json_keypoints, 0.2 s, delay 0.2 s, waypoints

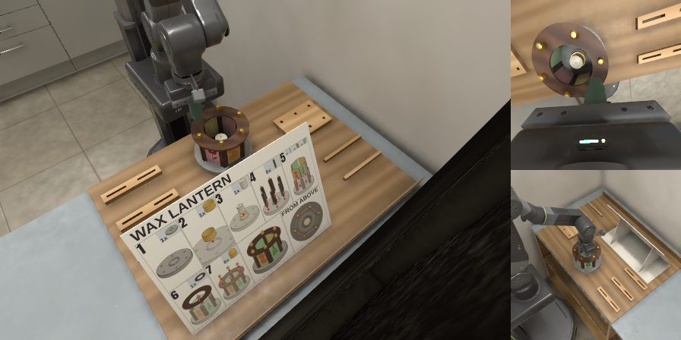R 410 -110 174, 0 0 -100, -18 -98 0, 0. Base. Camera 944 -339 760, -44 35 -83, 61 79 1
{"arm": {"points": [409.3, -109.7, 293.8, 411.3, -99.8, 173.8, 407.7, -119.5, 173.8]}, "base": [0.0, 0.0, 0.000]}

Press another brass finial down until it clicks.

{"arm": {"points": [381.9, -94.6, 274.0, 385.1, -84.5, 154.0, 381.5, -104.2, 153.9]}, "base": [-0.4, 0.0, 0.000]}
